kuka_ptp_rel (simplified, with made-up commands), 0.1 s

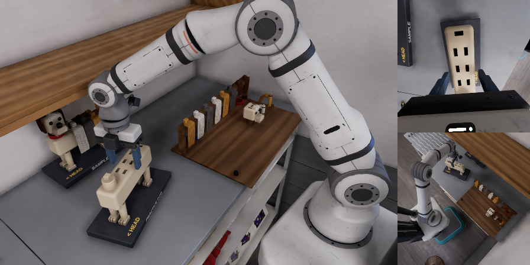R joints -32 31 91 0 58 95, 541 306 173, 0 0 -100, -89 -47 0, 66. Torso joints 484. Base. Camera -21 564 699, 58 -56 -60, -71 -71 -2

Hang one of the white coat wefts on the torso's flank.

PTP_REL {A1 1.64, A2 -0.87, A3 0.86, A4 -0.02, A5 0.02, A6 -0.63}
GRIP(31.9)
